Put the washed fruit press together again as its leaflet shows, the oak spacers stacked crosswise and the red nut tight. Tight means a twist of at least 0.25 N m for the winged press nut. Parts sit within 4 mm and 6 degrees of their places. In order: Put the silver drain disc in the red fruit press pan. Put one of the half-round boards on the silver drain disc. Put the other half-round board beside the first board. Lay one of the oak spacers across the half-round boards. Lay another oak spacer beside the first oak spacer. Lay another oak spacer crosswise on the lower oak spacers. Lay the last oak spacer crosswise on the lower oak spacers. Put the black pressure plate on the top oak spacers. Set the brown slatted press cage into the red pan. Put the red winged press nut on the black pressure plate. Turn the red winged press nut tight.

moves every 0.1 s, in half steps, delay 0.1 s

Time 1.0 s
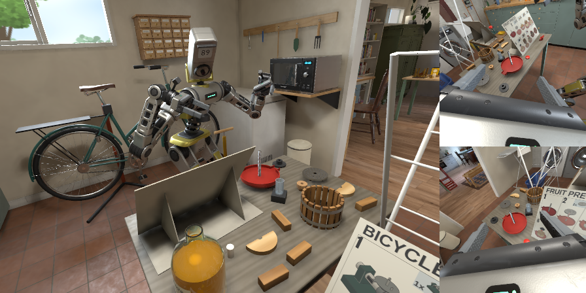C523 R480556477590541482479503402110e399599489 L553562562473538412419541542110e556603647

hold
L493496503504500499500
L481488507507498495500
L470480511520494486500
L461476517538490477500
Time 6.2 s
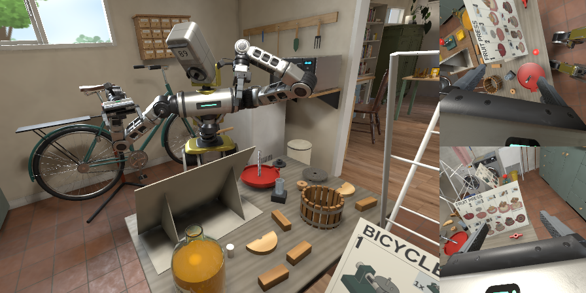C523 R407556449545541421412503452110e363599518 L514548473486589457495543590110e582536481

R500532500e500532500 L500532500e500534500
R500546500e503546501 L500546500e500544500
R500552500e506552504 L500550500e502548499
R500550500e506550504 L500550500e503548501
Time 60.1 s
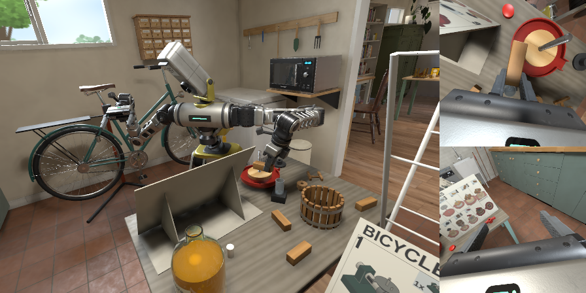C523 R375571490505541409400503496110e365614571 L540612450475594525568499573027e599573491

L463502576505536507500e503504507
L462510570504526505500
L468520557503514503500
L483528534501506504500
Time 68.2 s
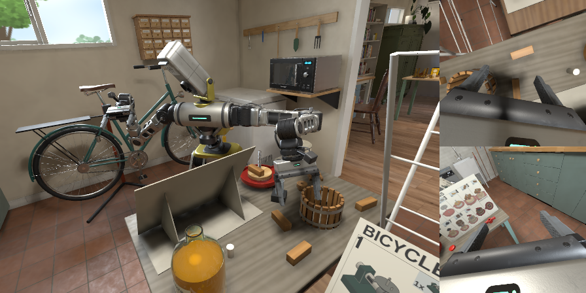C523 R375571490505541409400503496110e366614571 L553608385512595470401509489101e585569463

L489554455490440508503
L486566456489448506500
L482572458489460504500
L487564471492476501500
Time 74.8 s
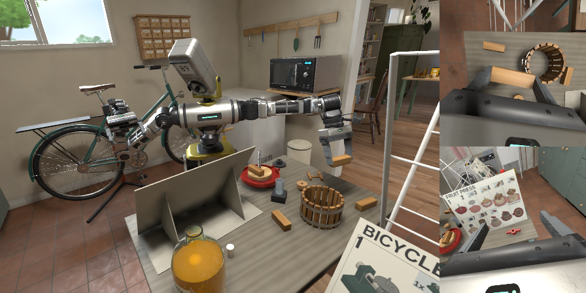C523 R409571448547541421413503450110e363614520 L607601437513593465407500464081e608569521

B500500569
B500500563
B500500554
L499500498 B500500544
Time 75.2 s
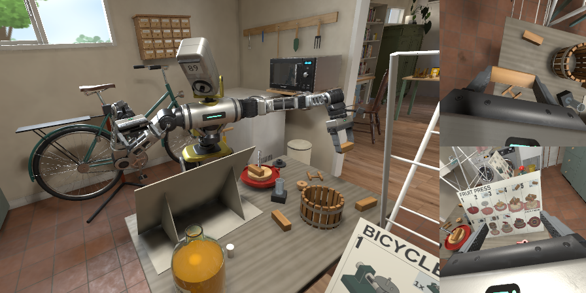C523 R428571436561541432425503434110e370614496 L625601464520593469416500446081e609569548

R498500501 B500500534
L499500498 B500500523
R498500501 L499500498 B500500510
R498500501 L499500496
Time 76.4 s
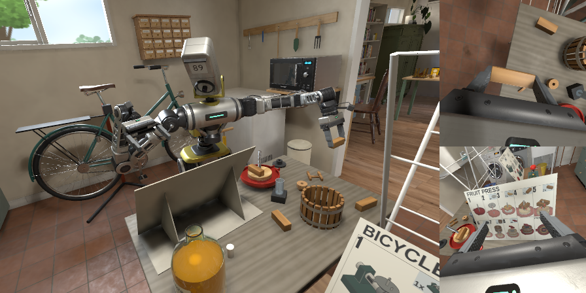C523 R438571432567541438431503428110e375614485 L620602477520594471415502447081e608569563

L400506506512558504500
L401504505510562505500
L401504505508564505500
L403506505504564505500
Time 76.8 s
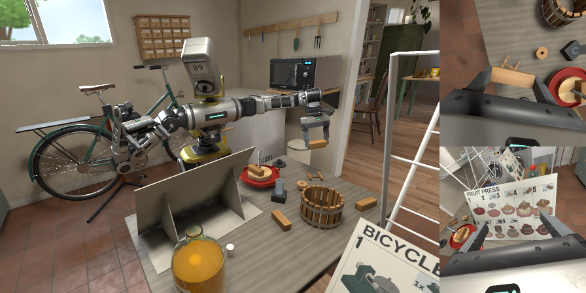C523 R438571432567541438431503428110e376614485 L599603479506596473401502488081e608569562

L403508505502562506500
L403508505500562506500
L403508505498562507500e500496477
L403510503496562506500e502496476
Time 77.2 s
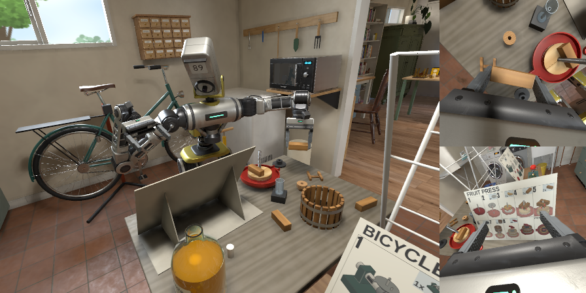C523 R438571432567541438431503428110e375614485 L578605480490596475406499534081e608570559

L403510505494562507500
L401516505492562507500
L405520502490558508500
L412530499489546506500
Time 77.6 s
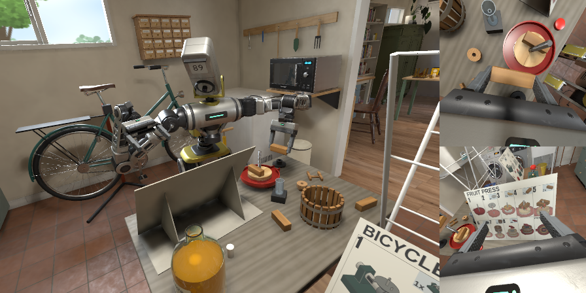C523 R438571432567541438431503428110e376614485 L557608481475595479431498572081e608570553

L424538497491530505500
L450542498495516504500
L475536497
L492524497
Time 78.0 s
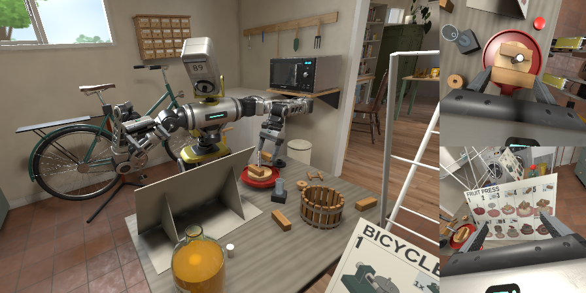C523 R437571432567541438431503428110e376614485 L544616480468593480447500585081e608574545

L497514499
hold
hold
hold
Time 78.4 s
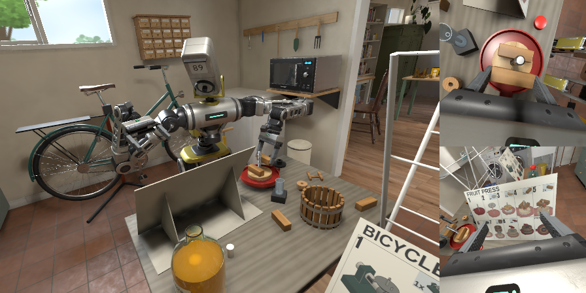C523 R437571432567541438431503428110e376614485 L543618480468593480446500584081e608575545

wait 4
L499498498
hold
hold
hold
L497512499
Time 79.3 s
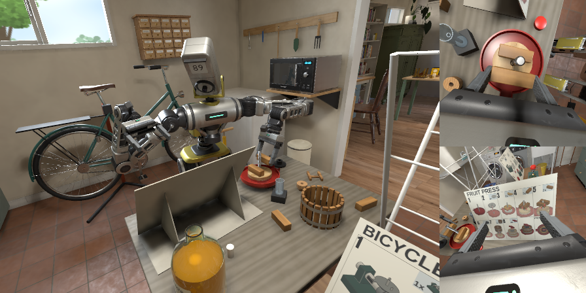C523 R437571432567541438431503428110e376614485 L543618480468593480446500584081e608575544

L494526496
L492538495e499508492
L492542495
L495532498
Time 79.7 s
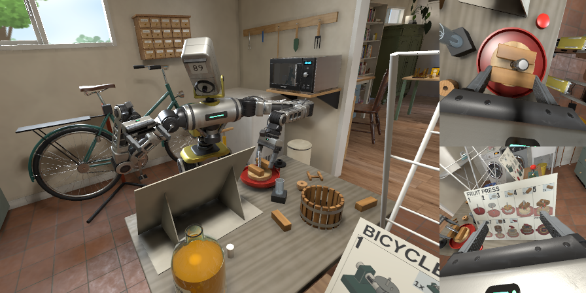C523 R438571432567541438431503428110e375614485 L541624479468593480446500584081e608576543

L497522499
L500512500
L502506499500500500515
hold
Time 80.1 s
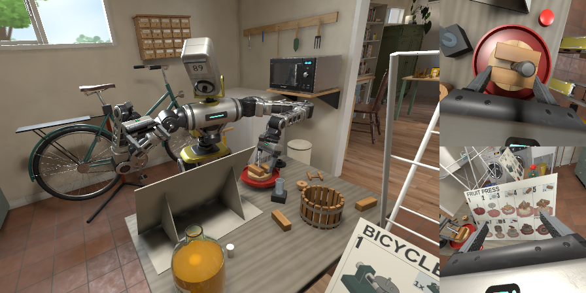C523 R437571432567541438431503428110e375614485 L541628478468593480446500584081e607578543

hold
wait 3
L501492502
L503480503
L508452505
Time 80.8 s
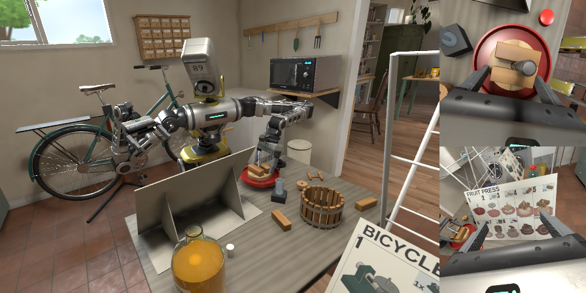C523 R438571432567541438431503428110e375614485 L541628479468593480446500584096e607578543

L515428505502498499500
L519408493503490497500
L521402477504482494497
L519410459507474491500
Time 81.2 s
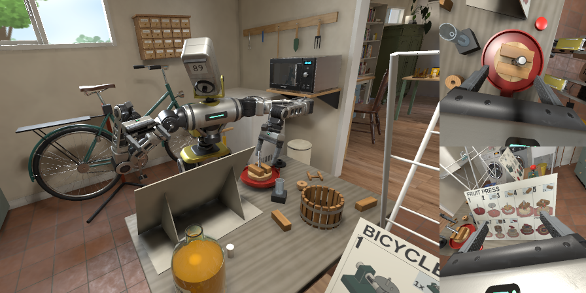C523 R438571432567541438431503428110e375614485 L544614479470593480444500583096e608573544

L518426446506468489496e485452437
L515442432505464490500
L514456424503464490495
L513470416501464491500
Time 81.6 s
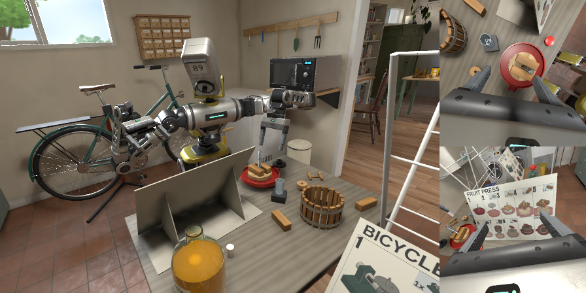C523 R437571432567541438431503428110e375614485 L548597468481596478427501568089e605564532

L511478412498462494496
L509488411497462497500
L507496407497462499495
L507504407501462502500
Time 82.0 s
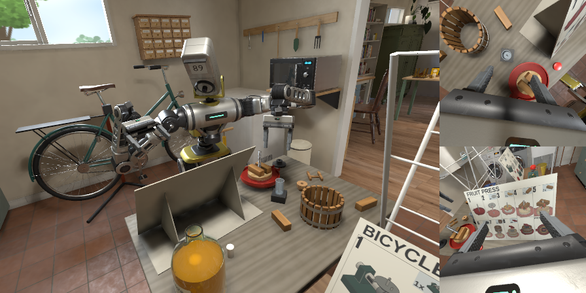C523 R437571432567541438431503428110e375614485 L550592450491596475411504546080e599559518

L506510408502464506496
L503518411502464506500
L500526416505464507495
L496532422508464505500
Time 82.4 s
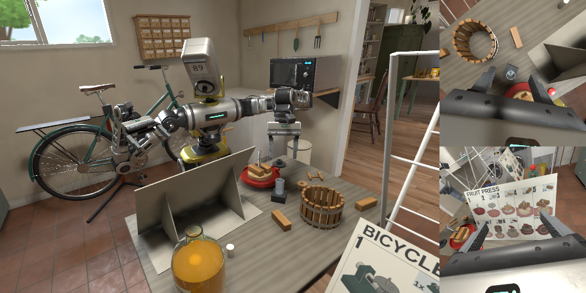C523 R438571432567541438431503428110e375614485 L551594430496597475402501520071e589558504

L494540429510466505496
L489550438512466504500
L487562449511464502496
L481574462513466499500
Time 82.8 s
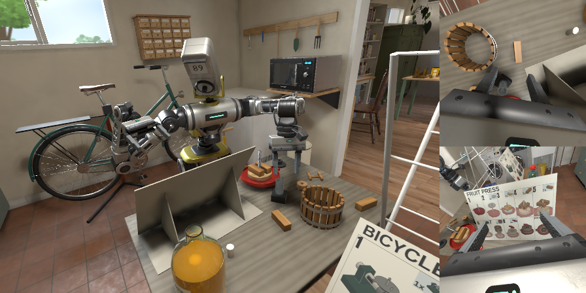C523 R437571432567541438431503428110e375614485 L550602415497598482400496494062e576560492

L478582476513468499500
L475588490510472498500
L474588504507480497500
L479570508504490499500
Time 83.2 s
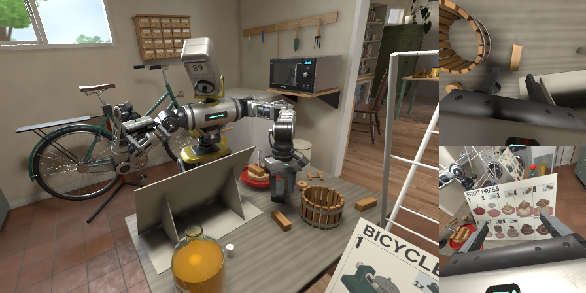C523 R437571432567541438431503428110e375614485 L545618410501600492405498470057e564567484

L489548506502496499500
L497526503
L498512501
hold
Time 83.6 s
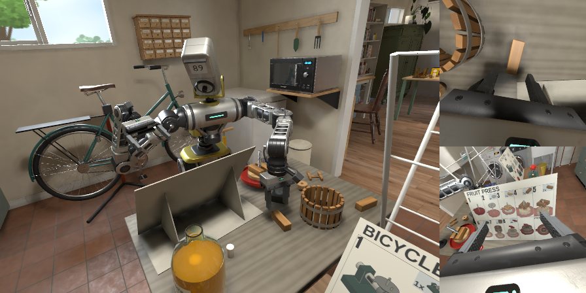C523 R438571432567541438431503428110e375614485 L543630411502600494406500465057e563573483

L502502499
hold
L500500500
hold
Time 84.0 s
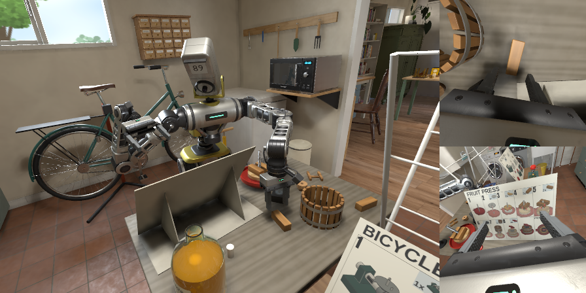C523 R437571432567541438431503428110e375614485 L542630411502600494406500465057e563573483

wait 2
L502512499
L502528499
L502544499499498498500
L502550499
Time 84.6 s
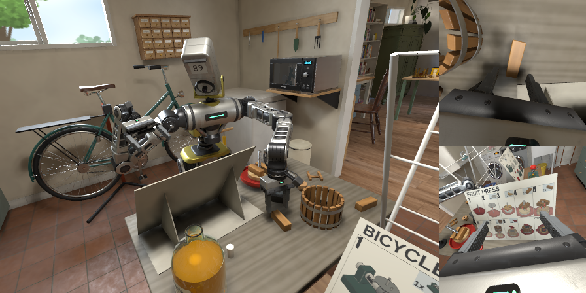C523 R438571432567541438431503428110e375614485 L543634411502600494406500465057e563574483

L499542498
L499530498
L500516500
L500508500
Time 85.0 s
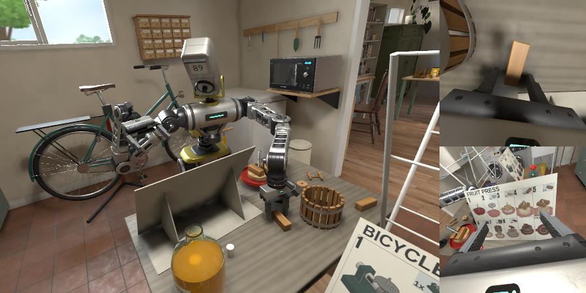C523 R437571432567541438431503428110e375614485 L543642411503600494407500464057e561579483

L502502499
hold
hold
L500500500500500500460
L500500500500500500460
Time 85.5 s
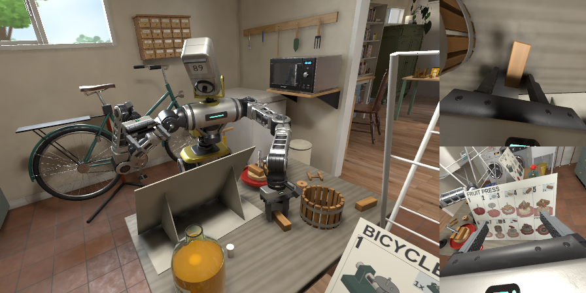C523 R438571432567541438431503428110e375614485 L543642411503600493407500465057e561579483

L500500500500500500460
L500500500500500500483
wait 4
L500492500
L503480501
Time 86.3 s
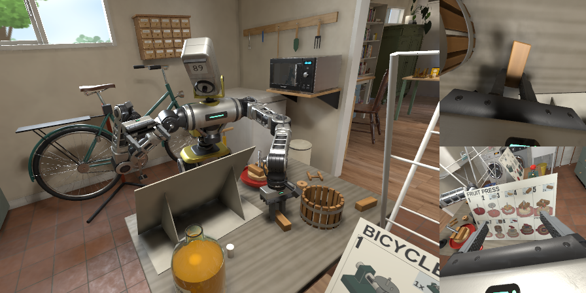C523 R437571432567541438431503428110e375614485 L543642411503600493406500465027e561579483

L511454502498504501500
L522436507498510501500
L531428518500522500500
L534434532500532500500
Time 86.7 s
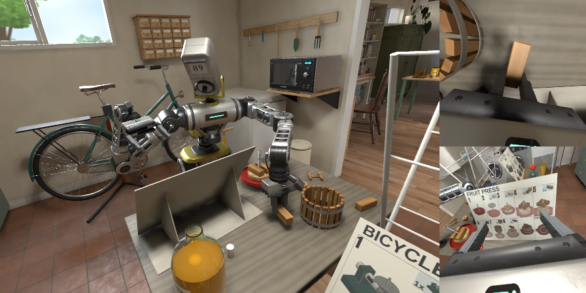C523 R437571432567541438431503428110e375614485 L545634411503600492405500468027e565575484

L530446540497536499500
L523456543497536499500
L513462546499536498500
L508462548499536498500
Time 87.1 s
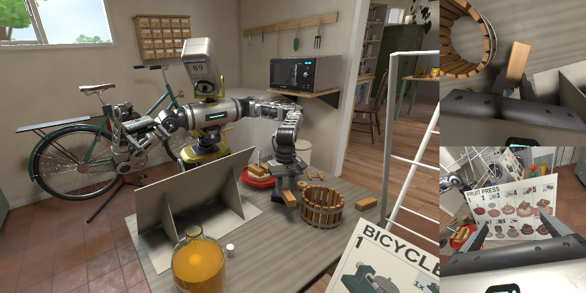C523 R438571432567541438431503428110e375614485 L552622419501600490400501492027e577569492

L505464552497538499500
L502466557497538497500
L498468563499536496500e540480545
L494468564499536498500e535478542
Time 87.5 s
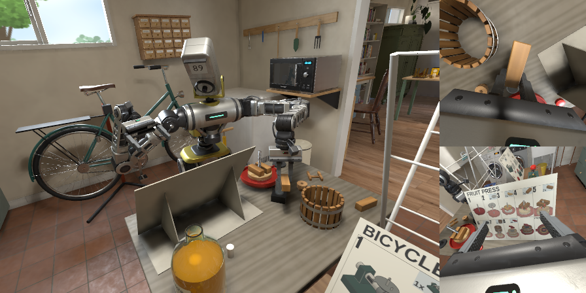C523 R438571432567541438431503428110e375614485 L553614430500599488402503520027e587566500

L491468567501536497500
L489468573501536497500
L485468578501538497500
L482468582504538499500
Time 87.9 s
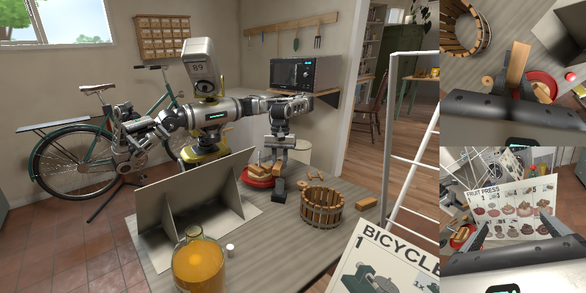C523 R437571432567541438431503428110e376614485 L551607445499599487411505545027e594562509

L478468588506536500500
L472470594507536502500
L467472598507534502500
L463478600507532502500
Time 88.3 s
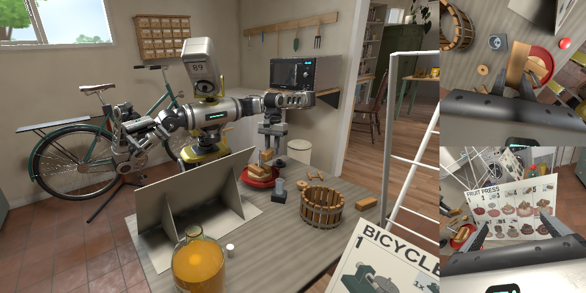C523 R437571432567541438431503428110e376614485 L547601463497599490427504568027e599560518

L462492598507528502500
L465508588505522502500e509498524
L475530559505514502500e508506516
L485550529
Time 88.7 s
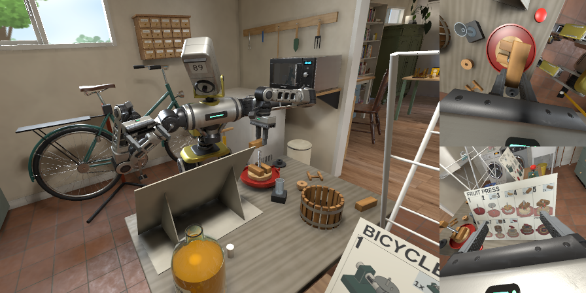C523 R438571432567541438431503428110e376614485 L539599484495600494442502582027e602558525

L496558506503502501500
L502552495
L503534492
L502518495
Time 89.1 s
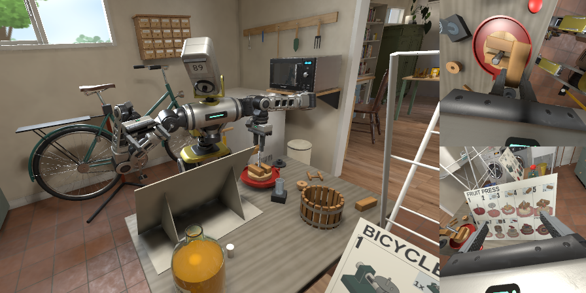C523 R438571432567541438431503428110e376614485 L538610487494600497445500584027e603563525

hold
hold
hold
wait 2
L503512497500502500500
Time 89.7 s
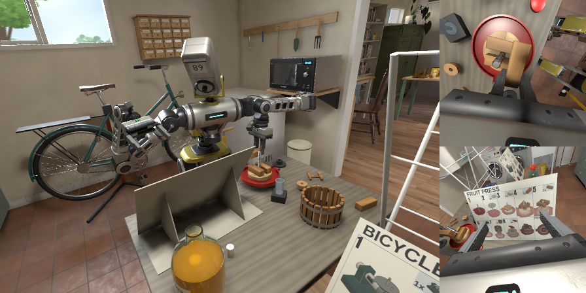C523 R437571432567541438431503428110e376614485 L538612486494600496445500583027e603565525

L503524492
L505536490
L505540490
L504534494
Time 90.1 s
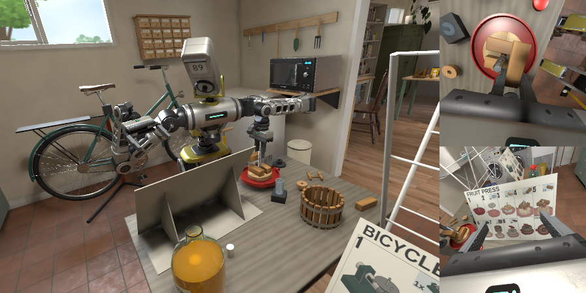C523 R437571432567541438431503428110e376614485 L539616485494600496446500584027e603567525

L503520497
L501510497
L500506500499500498510
hold
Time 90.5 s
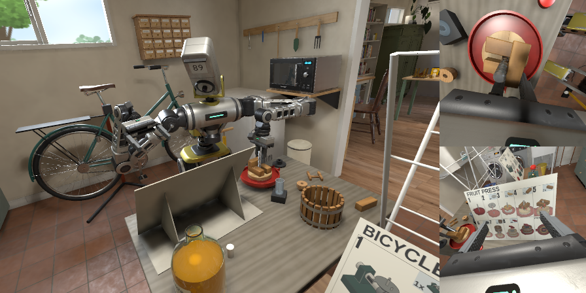C523 R437571432567541438431503428110e376614485 L539622484494600496446500584027e603570525

hold
hold
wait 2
L500492500
L500480500
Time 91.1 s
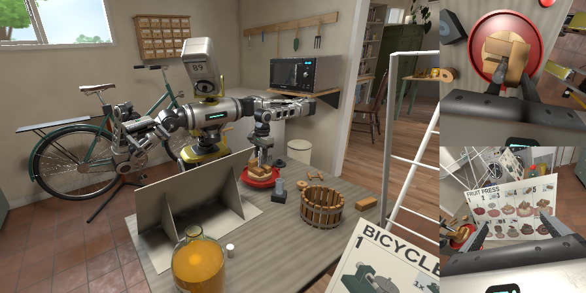C523 R437571432567541438431503428110e376614485 L539622484495600496446500584037e603570525

L502458499
L507440497498500501500
L527444486496496500500
L549460471493488498506e510480531
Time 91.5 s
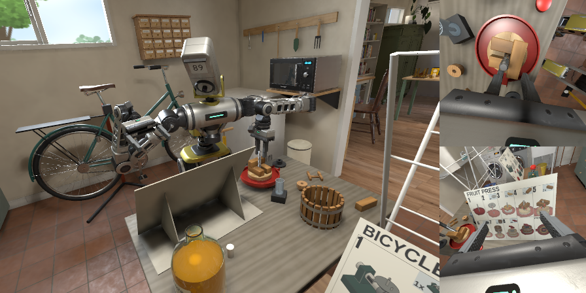C523 R437571432567541438431503428110e376614485 L540612483495600495446501584037e603566525

L565476458488480496500
L571488451482474492510
L570496452479470491500
L566500454478470493506
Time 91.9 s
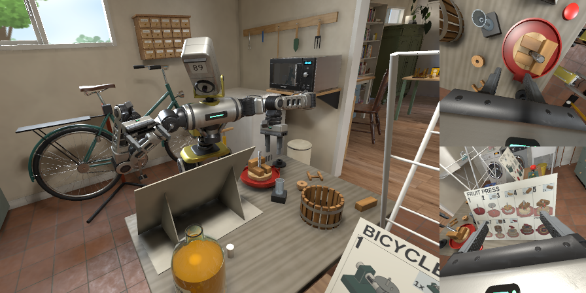C523 R438571432567541438431503428110e376614485 L554608474500599484433512574048e605564532

L563500457478470493500
L563502457478468493506
L565504456481468494500
L566506455481468496507
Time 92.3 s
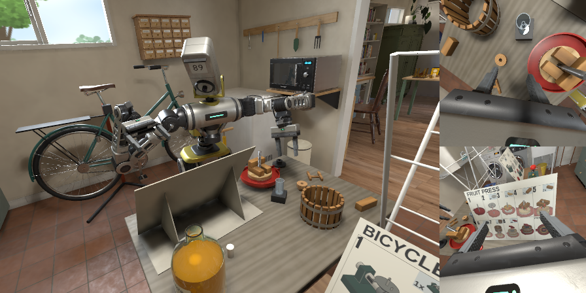C523 R437571432567541438431503428110e376614485 L568608465510595470419525553060e607566537

L570506454482466498500
L572508453484466502507e500502504
L572510453487466505500
L572510453489464506506
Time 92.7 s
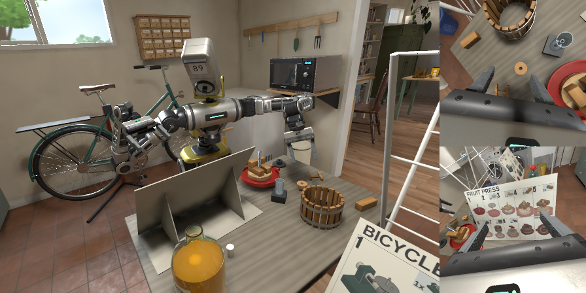C523 R438572432567541438431503428110e375614485 L583610455518591463409530529074e607568539

L571512451493464509500
L571516451494466511507
L570518454492466514500
L568518455493466515507
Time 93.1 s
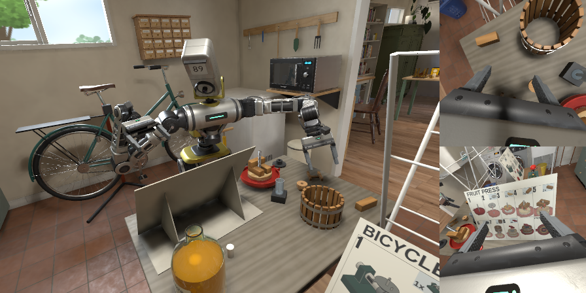C523 R437571432567541438431503428110e375614484 L598613445521591463403523503087e606569535

L566520454494468517500
L566522454494468517507
L567524451489468517500
L568528448489468515500
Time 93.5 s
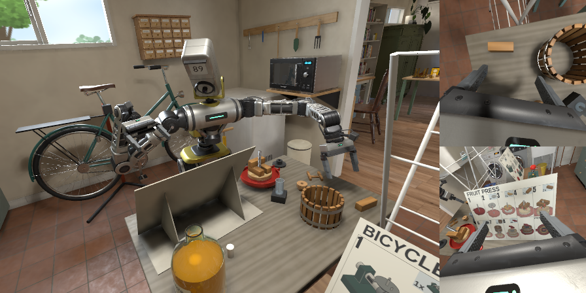C523 R437571432567541438431503428110e375614484 L613617435518591464403510478101e604572528

L568538448490476512500
L561544451493484509500
L540542465495492504500
L518534480498496501503
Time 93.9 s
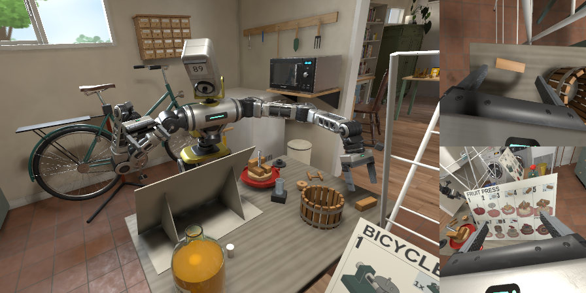C523 R438571432567541438431503428110e375614484 L627625425516591461408500462101e600576517

L506522489
L502512493
hold
hold
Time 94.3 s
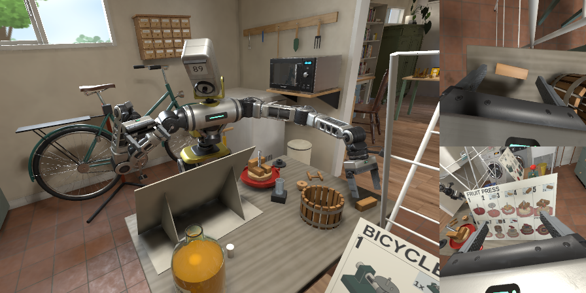C523 R437571432567541438431503428110e375614484 L628630423516591461408500461104e597579513

hold
hold
L499514498
L501528497
L502542495
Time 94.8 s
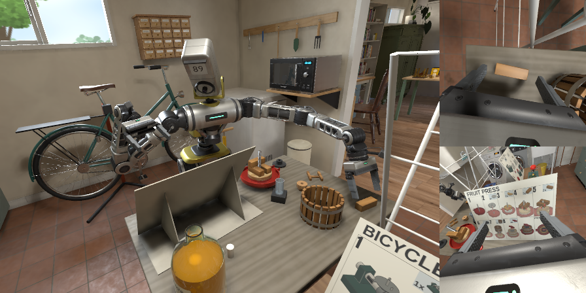C523 R437571432567541438431503428110e375614484 L628631423517591461408500461104e597579513

L503548492
L503542490
L502528493
L503514497
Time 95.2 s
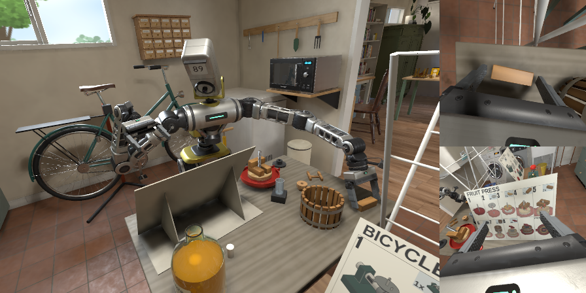C523 R438571432567541438431503428110e375614484 L629640421516591461408500461104e595583510

L501508497
hold
hold
L501500502500500500460
